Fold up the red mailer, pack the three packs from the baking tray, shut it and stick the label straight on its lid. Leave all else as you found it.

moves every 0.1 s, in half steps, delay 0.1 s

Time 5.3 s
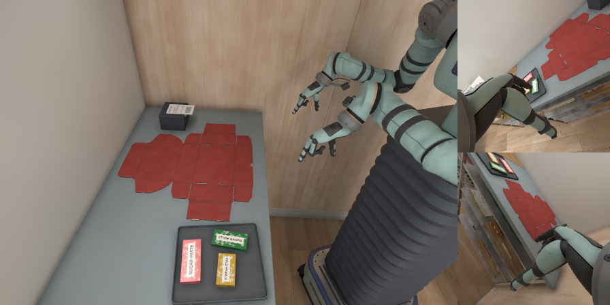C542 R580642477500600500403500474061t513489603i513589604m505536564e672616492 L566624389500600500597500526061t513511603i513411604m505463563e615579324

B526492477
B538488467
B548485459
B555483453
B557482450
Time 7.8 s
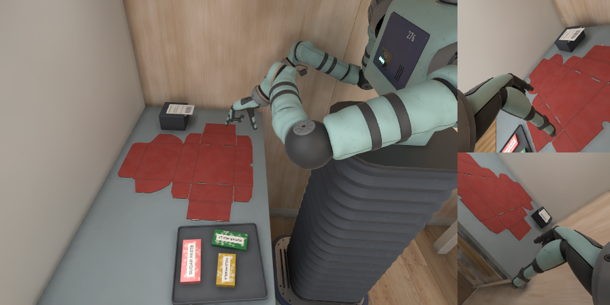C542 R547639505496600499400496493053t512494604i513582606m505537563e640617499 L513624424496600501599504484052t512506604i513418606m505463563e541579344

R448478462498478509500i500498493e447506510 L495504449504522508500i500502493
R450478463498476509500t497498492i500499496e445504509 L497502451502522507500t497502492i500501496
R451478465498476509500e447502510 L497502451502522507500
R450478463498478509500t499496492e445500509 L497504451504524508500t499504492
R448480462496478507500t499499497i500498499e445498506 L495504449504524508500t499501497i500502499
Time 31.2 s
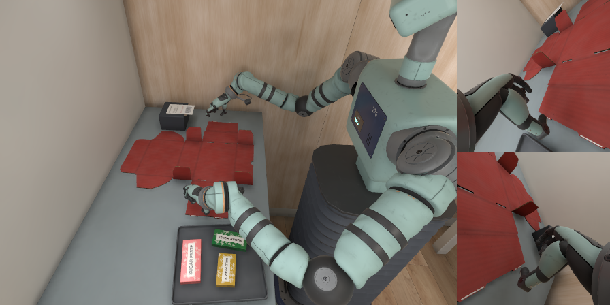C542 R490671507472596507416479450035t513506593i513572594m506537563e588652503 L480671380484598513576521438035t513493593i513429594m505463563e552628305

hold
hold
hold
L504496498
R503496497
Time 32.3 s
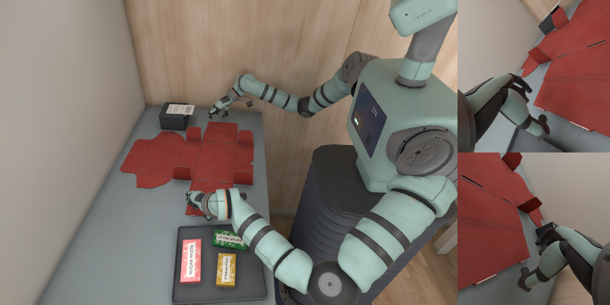C542 R491674507472596507416479450035t513506593i513572594m506537563e591654503 L481675379484598513576521438035t513493593i513429594m505463563e554630303

R504516495 L503516503
R502506491 L502506504
R500502487t501500500 L502504507t501500500
R498502483 L501502511
R497500485 L501500514t502501501
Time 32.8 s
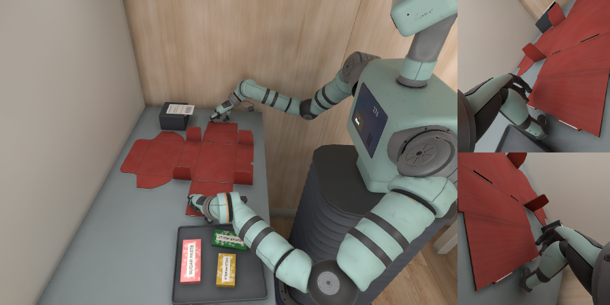C542 R492679506472596508415479451034t511507593i513572594m506537563e592655501 L482679380484598513576521438034t512493593i513429594m505463563e555632305

R499496489t503499501 L502498510t503501501
R501492493 L502492507
R499484494e495502496 L502484507
R499472492t505500500e493500496 L504474508
R501458483t506501499 L506460515t506499500
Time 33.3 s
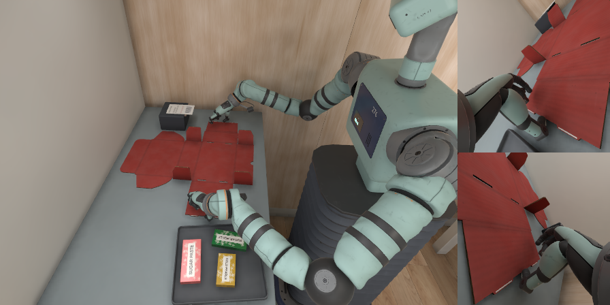C542 R492678504472596508416480451036t510505594i513572594m506537563e592656500 L481678382484598513575520438036t510494594i513429594m505463563e554632306

R501450474t507502499 L506450524
R498452465t509503499 L506450534
R497458456t510504499 L505458544t509497499e476486522
R495468449 L506468552t511497499
R494482445t512504499 L507482558t512496499
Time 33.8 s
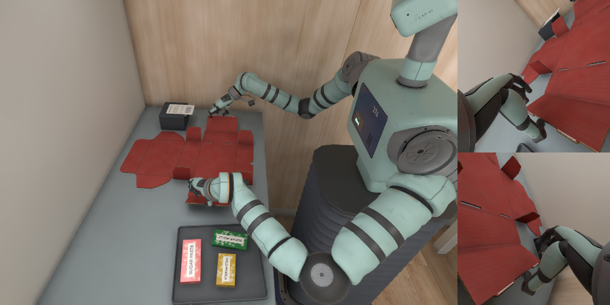C542 R492666498472596509416480450037t506505593i513572594m506537563e589654501 L482666387484598512575520437037t507496594i513429594m505463563e550628308

R492496441t513503499 L504496561t512497500
R491506451t513501500e493516471 L502506551t512499501
R495498506t511499501e498504496 L497498497502500501500t509502502
R501484561496500502500e504486527 L492484444502500504500t505505502
R496484567488496508500t502496502 L486482436508502509500t502506502
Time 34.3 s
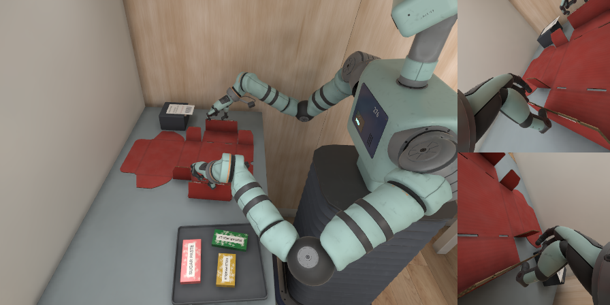C542 R491662489473596508415480451030t519511591i513572594m506537563e586655498 L483662397485598513575520437029t519488591i513429594m505463563e546627314

R490486546481494510500t497497502 L483486455511502515500t497504501
R494492523486496507500t494498501 L491494477508502512500t494502500
Rt493499500 Lt493500500
Lt495500500
Rt497499500 Lt497500500
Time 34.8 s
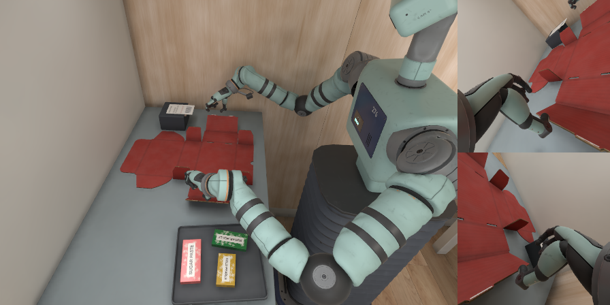C542 R488660500468595498418471450034t516507593i513572594m506537563e586652503 L479660387477596519572530437035t516494593i513429594m505463563e551626305

Lt498500500
R503496500
Rt499500500 L504496498
hold
hold
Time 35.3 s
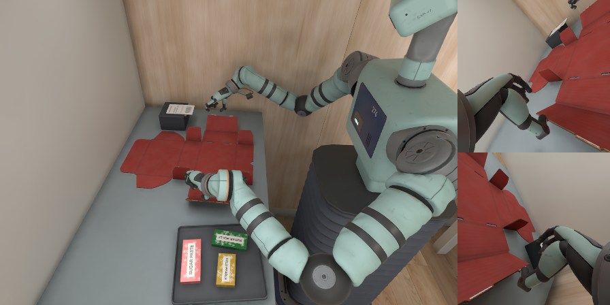C542 R488660500468595498418471450035t513507593i513572594m506537563e586652503 L479660387477596519572530438035t513493593i513429594m505463563e551626305

hold
Lt500501501i500498501
L503496500501500498500t500508506i500488503m500498510
Lt500519507i502475501m499478529
L501498498500500500500t500529501i504467496m498445532
Lt500530490i505476494m499432518
Lt499521489i503485494m500449502
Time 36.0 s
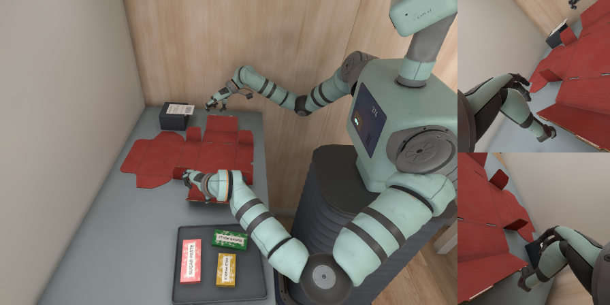C542 R488660500468595498418471450035t513507593i513572594m506537563e586652503 L479660387478596519572529438080t513516600i515399594m503431597e551626305

L503496500t500511491m500475494
Lm500489495
hold
Rt500499501i500502501
Rt500492506i500512503m499502510
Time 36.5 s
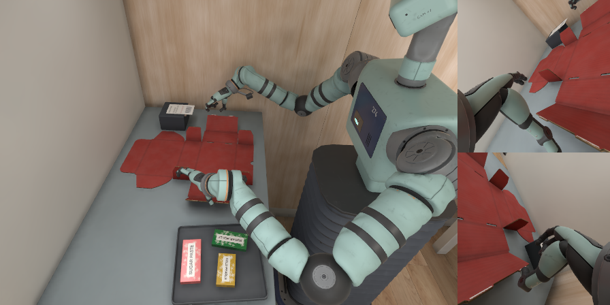C542 R488660500468595498418471450035t513507593i513572594m506537563e586652503 L479660387478596519572529438080t513531589i517390590m503390591e551626305

Rt500481507i502525501m498522529
Rt500471501i504532496m498555532
Rt500470491i505524494m499568518
Rt499479489i503515494m500551502
Rt500489491m500525494
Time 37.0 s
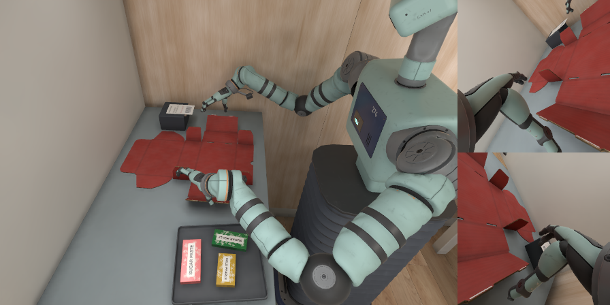C542 R488660500468595498418471450081t513477596i517605592m503593598e586652503 L479660387478596519572529438080t513531589i517390590m503389591e551626305

Rm500511495
hold
Le505520509
Le519554527
Le529574543
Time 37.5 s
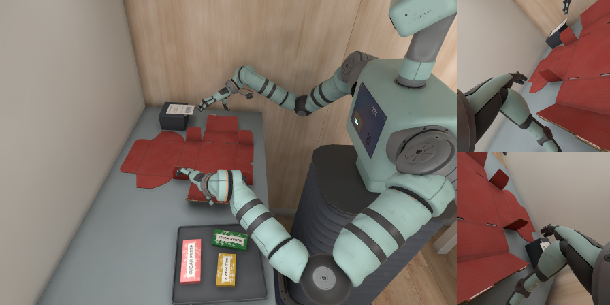C542 R488660500468595498418471450081t513469589i517610590m503610591e586652503 L479660387478596519572529437080t513531589i517390590m503389591e551628306

L503496500e532578555
Le533576567
Le534570578
Le533562588
Le531552597
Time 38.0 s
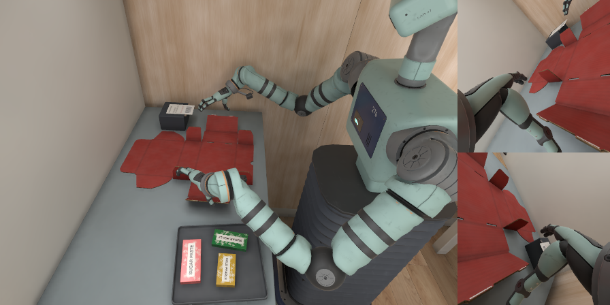C542 R488660500468595498418471450081t513469589i517610590m503611591e586652503 L479660387478596520572529437080t513531589i517390590m503389591e560648321

L501498498e528540601
Le518522575
hold
hold
L501498498
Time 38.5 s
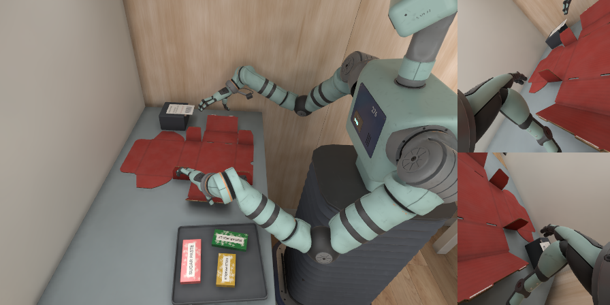C542 R488660500468595498418471450081t513469589i517610590m503611591e586652503 L479660387478596519572529438080t513531589i517390590m503389591e566657341

hold
Re496502492
R501496498e486512470
Re477518450
Re472518440
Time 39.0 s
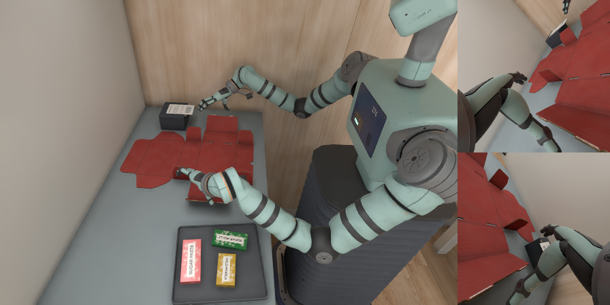C542 R488660500468595497418471450081t513469589i517610590m503611591e585653500 L479660387478596519572529438080t513531589i517390590m503389591e566657341

Re474512450
hold
hold
hold
R504504501500500503500t500505504i500495504m500495504 L503504497t500495504i500505504m500505504
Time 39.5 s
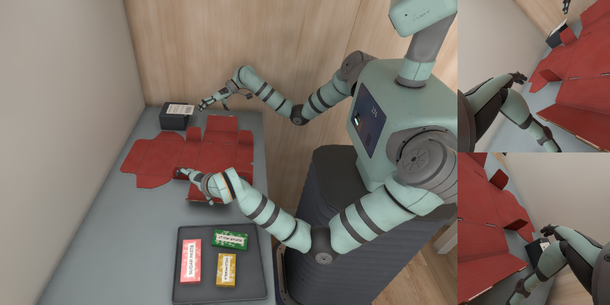C542 R488660500468595498418471450081t513469589i517610590m503611591e581656491 L479660387478596519572529438080t513531589i517390590m503389591e566657341

R504512501t500510508i500490508m500489508 L504512495502500501500t500490508i500511508m500511508e504502485
R504514501500498503500t500509508i500498502m500498501 L504514495503502503500t500491508i500503502m500501501e505502478
R504514501502498504500t500507505i500496502m500498500 L505516494t500493504i500505502m500502500e505502478
R504514501501500506500t500498499i500497503m500497503 L505516494502502501500t500502499i500503503m500503503e505500478
R504516501501498506500t500501501i500492506m500492506 L504516495503502503500t500499501i500507505m500508506e505500481
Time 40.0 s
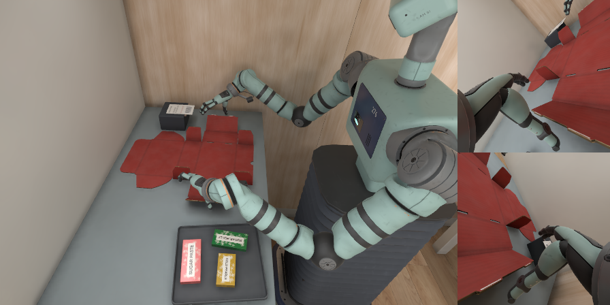C542 R489664500465594498420469450081t513478597i517603595m503605595e583657490 L480664386477595520572531437080t513522597i517397595m503395595e568657337

R507518498501496506500t500507504i500489508m500489508 L504518498505506504500t500494504i500509507m500511508e507502485
R507522495501494506500t500509506i500492505m500489507 L506522502503508505500t500491505i500509506m500511507
R505524494499490507500t500508505i500492504m500495503 L505524504503510505500t500492504m500505503
R506522492501488508500t500505503i500493503m500495503 L506522505505512504500t500494503i500508503m500506502
R509516486499486507500t500508502i500493502m500494501 L509516511505516504500t500494503i500508503m500506501
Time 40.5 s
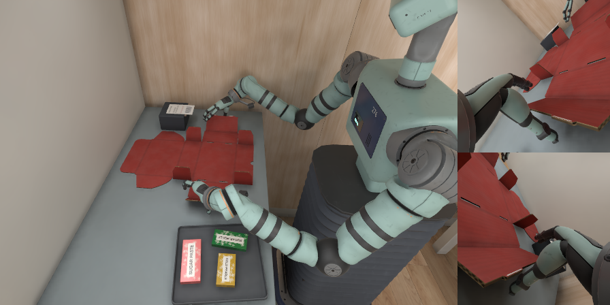C542 R490670500460591495425464445081t513486602i517590604m503593604e586659488 L480670387475593525566536433080t513515601i517408603m503407604e570658333

R511508478496482505500t500508502 L513508516506520505500t500495503
R512500471493478505500t500501500m500495500e496498499 L515500523506522505500t500496502
R510496464490474502500t501501501i500498501m500499501e492496501 L515496528507522504500t501498501m500502501
R504502454488474495500t503511503i500491502m500496501e483492504 L514502533506520502500t502489503i500508502m500505501
R498504449486476488500t503524504i500483503m500493501e476488504 L508504530502516501500t501486503i500510502m500506501
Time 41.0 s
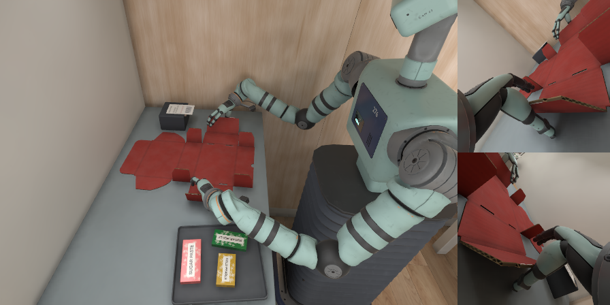C542 R492672492459589482439458433081t510489603i517585606m504587605e586659488 L484672393477591535551542424080t512510604i517415606m503413605e569657332

R495506444486476483500t503531502i500480501m500490500e469486503 L507504529500514500500t501485503i500511501m500507500
R496500445486478483500t502496499i501508498m500501499 L508500528502514501500t502489502i500506500
R500482463491486489500t501483497 L506482521502508501500t503503499i501491498m500497499
R501466477t506483498 L504466517t505503500
R500458482t508493499 L504458517t507502500
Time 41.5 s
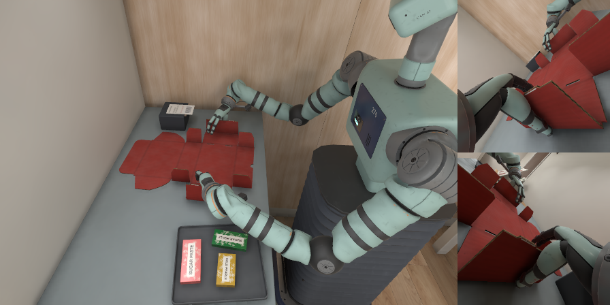C542 R492671480475591467446459427078t508492603i518582606m503583605e580656490 L485671400481591537542542419074t508507604i518421607m503419605e566656334

R501456480 L505456519t507499501i500497499m500498500
R501458477t506504502 L505458522t506495501
R499462473t506508503 L505462525t506493502
R498466467t506511504 L504464529t506491503
R499472473t506513504 L504472524t506489503
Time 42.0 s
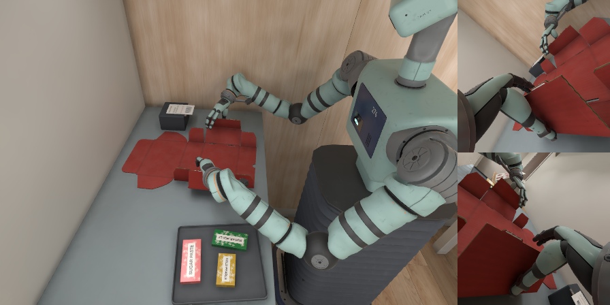C542 R491660475475591467446459426081t511483601i518585605m503584605e579655491 L486661405480591537541542419080t512513602i518416605m503415605e562654335

R503494515504502501500t506515504e499496502 L500494482495500496500t506488503
R507512560511504499500t506515504e502490520 L496510436490500494500t506488503e498494467
R509496570519502493500t504512503e497478541 L497492425482502490500t503491502
R514466558526496488500t501507502e485462555 L502462439473506488500
R519440527527484486500t498500500e475448555 L509440476471518488500t497502500
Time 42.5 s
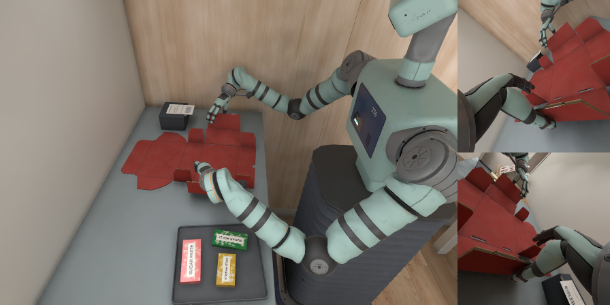C542 R493659485478595477445469423072t517499606i518585605m503584605e578652496 L485658395487595527542530415072t517500606i518416605m503415605e559650330

R527432496524472486500t496499499i500497500m500497500 L515432513473528488500t496508499i500498500m500498500
R536446478517470496500t496503498i500491500m500491500 L514450543479526491500t496513496i500492498m500492499
R546468470510472506500t497507499i500488500m500487500 L510474563485520496500t498516493i500488494m500487495
R554484467510476513500t499504499i500496500m500496500 L508488575488516498500t500516492i500485492m500487494
R559492466509478518500t500508500i500495500m500496500 L507494576490514499500t500513492i500488492m500489493
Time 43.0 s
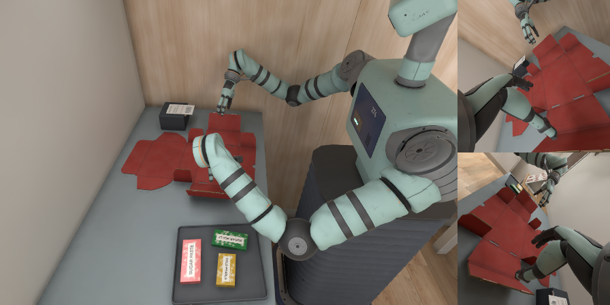C542 R502646483484598491464486408058t513504605i518575605m504575605e576642507 L488648403497600509525509404080t513514601i518407603m503406603e545635332

R559496466506478518500t500501500i500498500m500498500e536528494 L507496576491512498500i500490493m500492495
R558498465507478516500t500505500i500497500e536528488 L506498578491512498500t501506496i500492494
R555508462509480518500t500516499i499490500m500494500 L504500576490514499500t500502498i500494495e480460567
R553522458513482519500t500501500i500499500m500499500 L504502573492512501500i500496496e483456564
R551546451517484517500i500499500m500499500 L503510568494510501500t499500500i500497496e490464565
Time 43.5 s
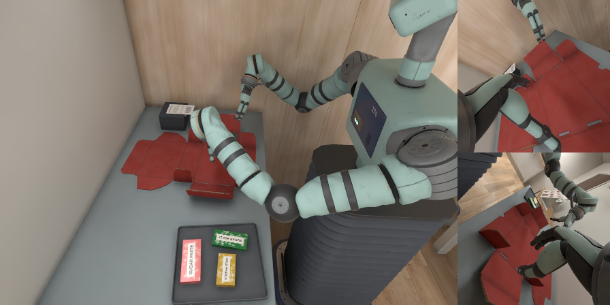C542 R516648474468595496484490402042t513515604i518568606m504570605e587650506 L489648425500600499512499401080t514526594i518397597m503396597e538626350

R545558449518488515500i500503500 L504522558494510501500
R527538465512494510500 L505550535
Rt500498500 L503576515499502502500i500500499
L502594504
L503594500i500501501
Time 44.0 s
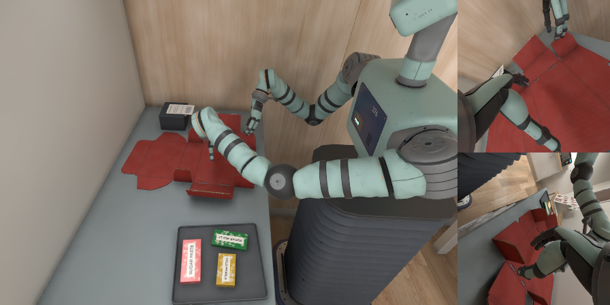C542 R523657466459591503492500400049t513509605i518570606m504571605e597659496 L489662436501600495506495400080t513525595i518395594m503396596e539623363

L503558497
R504496498 L503516497
hold
hold
hold
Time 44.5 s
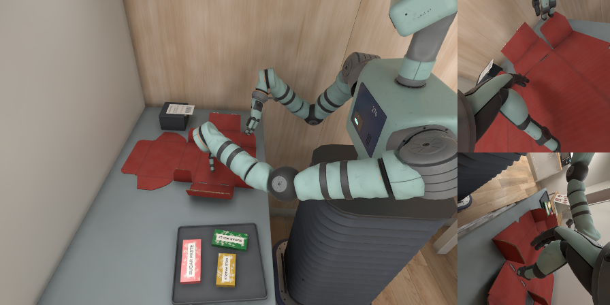C542 R523657466459591503492500400049t513509605i518570606m504571605e597659497 L489673436500600495506495400080t513525595i518396595m503396596e542627365

hold
R500498497 L500496497
hold
R501498498
L503496497
hold
L503496497
R507496495
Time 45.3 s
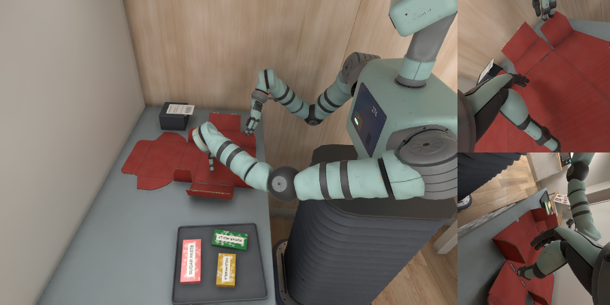C542 R523657466459591503492500400049t513509605i518570606m504571605e597659496 L489673436500600495506495400080t513525595i518396595m503396596e541627365

R515496492500504500500
R516502493t500505500i500495500m500495500 L504504498500502500500
R509510495500502500500t500511500i500489500m500489500 L507514498
R503516497t500512500i500489500m500488500 L507522498500502500500
R501518498t500511500i500492500m500489500 L507526498
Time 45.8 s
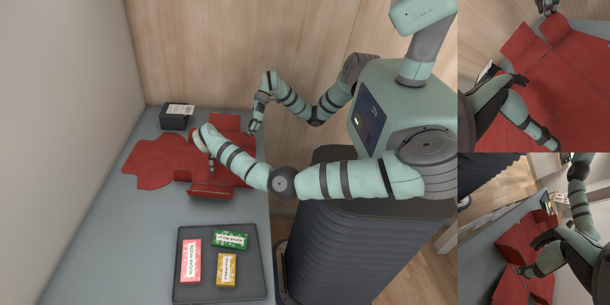C542 R525659465459591504490500401041t513512605i518566606m504566605e600660495 L489674436500600495505495400080t513525595i518396595m503396596e542627365

R501518498t500504499i500496499m500499500e508512478 L507526498500502500500
R501518498t499500500i500497500m500499500 L507526498500502500500
R501520498t500500499i500498500 L505526497
R500520500t500506499i500496499m500497499 L504522498496502499500
R499516502t500501500i500499500m500498500 Lm502502503
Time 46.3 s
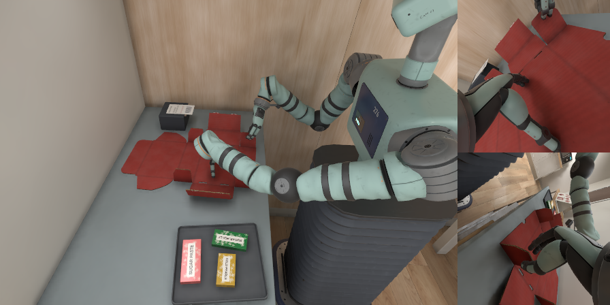C542 R526664465459591504490500401024t513521604i517557605m504558605e603663490 L490679435499600498504498400080t513525595i517395595m502394593e543629366

Rt500502500i500498500m500499500 Li501502501m503502504
Rt500505499i500495499m500498500 Lt500499501m502498501
R500498503t500503500i500497500m500496500 Lt500495503i500504502m501499501
Ri500496500 Lt499492504i500506503m501500501
Rt500501501m500496501 Lt500490506i500507504m501502502
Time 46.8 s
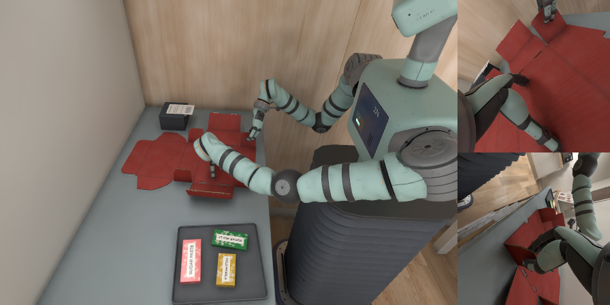C542 R526667465459591504490500401014t513526604i517552605m504555605e604664489 L490680435499600500504500400080t513526594i518396595m502394593e543629366

Rt500502500i500496500m500496500 Lt500489506i500508504
Rt500503500i500496500m500495500
Rt500504500i500496500m500495500
Ri500496500m500495500 Lt500490505
R499498502t500503500i500495500m500495500
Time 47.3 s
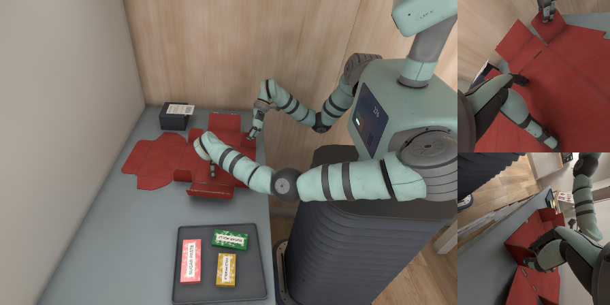C542 R526667465459591504490500401006t513529604i517547605m504548605e604664489 L490680436500600499504499400080t513524596i517396595m502394593e543629366

Rt500504500i500495500m500495500
Rt500504500i500497500
Rt500504499i500497499m500499499
R499498502t501509496i500495497m500498498
Rt501514494i499492496m500497497
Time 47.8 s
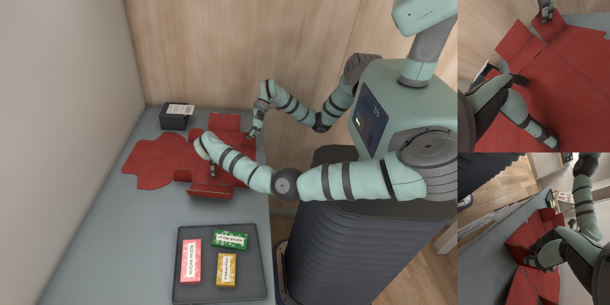C542 R526667465459591504490500401000t513531605i518544606m504543606e604664489 L490680436500600499504499400080t513523596i517396595m502394593e543629366

Rt501513495
Ri499491496m500495498
hold
hold
Rm501496498
R499496502
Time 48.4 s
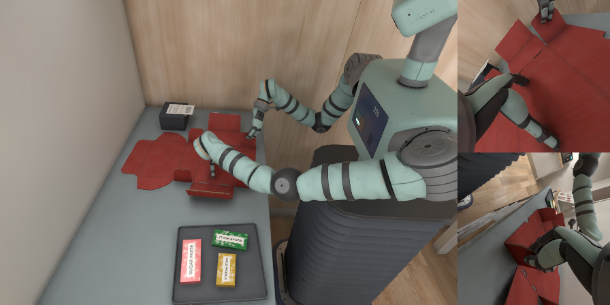C542 R526667465459591504490500401000t513532604i518543605m503543605e603664489 L490680436500600499504499400080t513523596i517396595m502394593e543629366

R487492500500500497500
R474486497501500493500
R462486499501500490500e447484513
R451488503499500489500e440480510
R444496505497500487500e438478508
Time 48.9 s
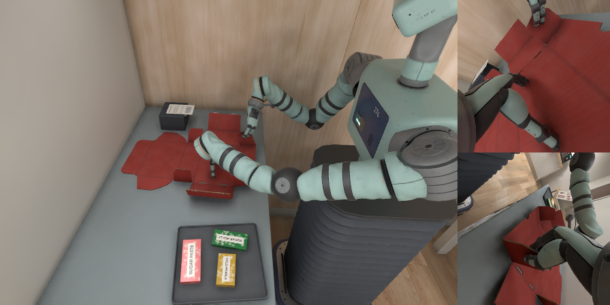C542 R520664465465594504490501401000t514532604i518543605m504543605e596661492 L490680436500600498504498400080t512522596i517396595m501394593e543629367

R440506507499500486500e441478503
R441518508499500486500e447480495
R445528509497502487500e453484487
R452538507497502487500e460488482
R462540505499500489500t499510497i499494498m500497498e467492483
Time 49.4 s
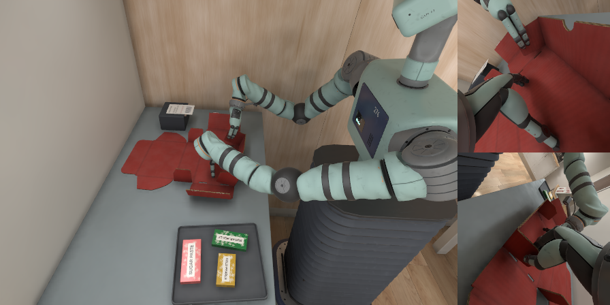C542 R506668466478597502489500401000t514532604i518542605m504543605e581655492 L490680436500600498504498400080t513522596i517396595m502394593e543629367

R482522503t500503499i500498499m500499499e485498490
R502500501502500501500t500499500i500501500m500501500e504504498
R510490501502500504500t500499500m500502501
R513488500501500506500t500498500i500502500m500502501
R513486500501500506500t500498500i500502500m500503500
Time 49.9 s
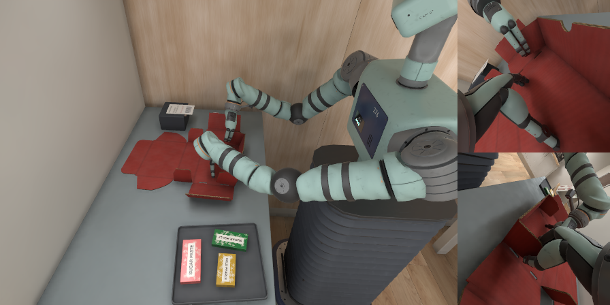C542 R504670466480598503490501401002t514530604i518544605m504545605e578654491 L490680436500600499504499400080t513522596i517396595m502394593e543629366

R513486500499500504500t500494500i500508500m500507500
R511486499499500504500t499489500i500513500m500512499
R508482499501500506500t499499500i500504500m500504500
R495470503501500506500t499496500i500506500m500506500
R476458506501500506500t499493500i500508500m500508500
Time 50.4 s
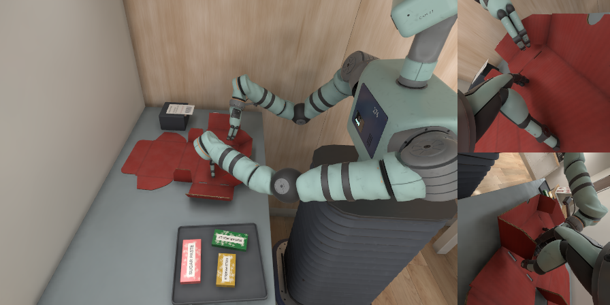C542 R507666466475597503489500401018t513523604i518553605m504554605e581655492 L490680436500600498504498400080t513522596i517396595m502394593e543629366

R464456506501500508500t500489500i500512500m500511500e464480499
R455462507501500508500t500499500i500502500m500502500e461480491
R443476509501500508500t500497500i500503500m500503500e456478484
R430486512502500510500t500493500i500507500m500507500e451476477 Lt500493504
R419496513501500511500t500491500i500510500m500509500
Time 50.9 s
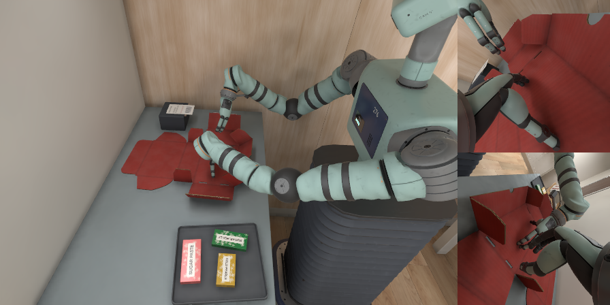C542 R494657468468595504489500401032t513517605i518561605m504562605e572650492 L490680436500600498504498400080t513522596i517397595m502394593e543629366

R413500514501500511500t500493500
R413500514502500510500
R420502511502502510500
R452500507
R485498503
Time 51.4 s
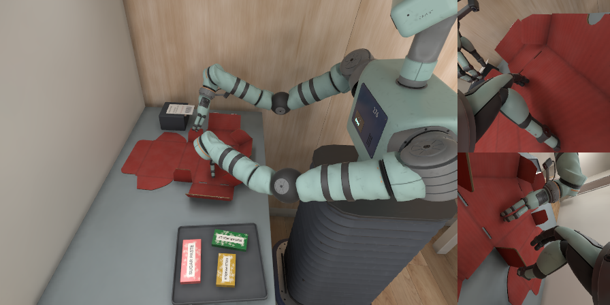C542 R472657471461592504490500401049t513509605i518570605m504570605e557639486 L490680436500600499504499400080t513523596i517397595m502394593e543629366

Li500506503
R500500503
Rt500504500i500496500m500497500 Lt500493503
R499508502t500509500i500491500m500492500
R499518502t500513500i500488500m500488500
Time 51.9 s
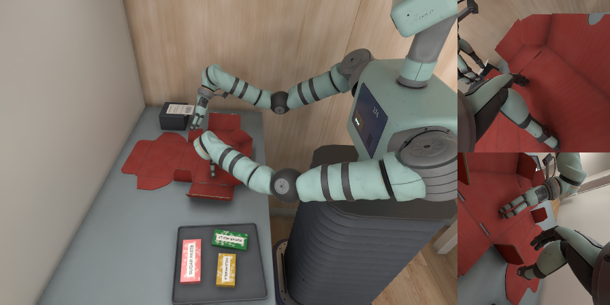C542 R471657471460591505489500401046t513510605i518569605m504568605e556638485 L490680436500600498504498400080t513523596i517397595m502394593e543629366

R500522503t500512500i500488500m500488500
R502520501t500505499i500497500m500499500
R500520500t500500499i500499500m500499500
R499520502t500500499i500499500m500499500
R499520502t501509498i499493499m500494499
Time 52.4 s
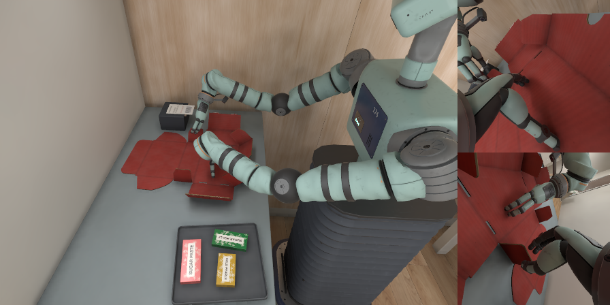C542 R471663471460591505489500401025t513521604i518558605m504559605e557640485 L490680436500600499504499400080t513523596i517397595m502394593e543629366

R500518500t500500501i500499500m500498500
R500512500t500500501i500499500m500499500
Rt500508498i500494498m500496499
Rt500501500i500499500m500499500
Rt500507498i500496499m500497499
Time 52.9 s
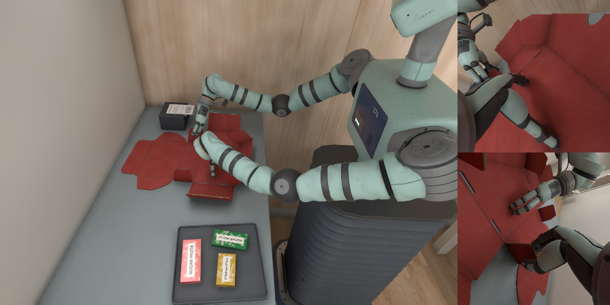C542 R471666471460591505489500401014t513527603i518552604m504554605e558641484 L490680436500600499504499400080t513523596i517397595m502394593e543629366

Rt499500502i500500502m500497501
Ri500498501
Rt500500501i500498501m500496501
Rt500504500i500495500m500495500
Rt500506500i500495500m500494500
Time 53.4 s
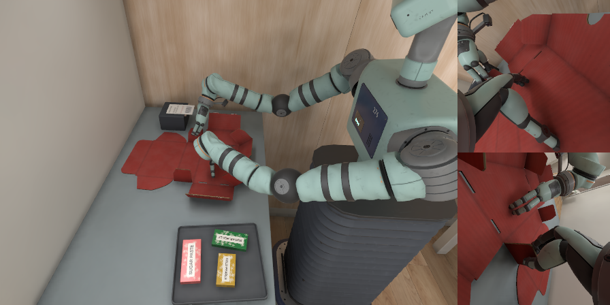C542 R471666471460591505489500401009t513528605i518550605m504550606e558641484 L490680436500600499504499400080t513523596i517397595m502394593e543629366

Ri500494500m500494500
Rt500505500i500494500m500495500
Rt500504499i500497499m500498499
Rt501514494i499492496m500496497
Rt503522490i499487493m500494496
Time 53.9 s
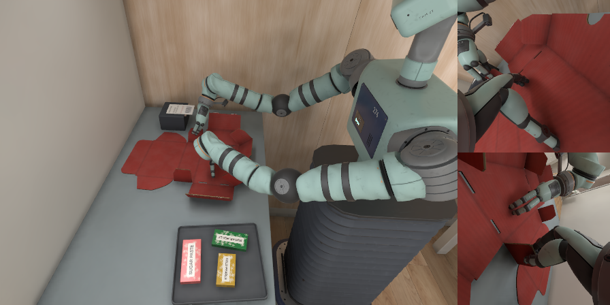C542 R471666471460591505489500401000t513532605i518544606m504544606e558641484 L490680436500600499504499400080t513523596i517397595m502394593e543629366

Rt503525488i499486492m500493496
Ri499485492m500491495
Rm500491496
R502496501
R511492496500500503500e506510492
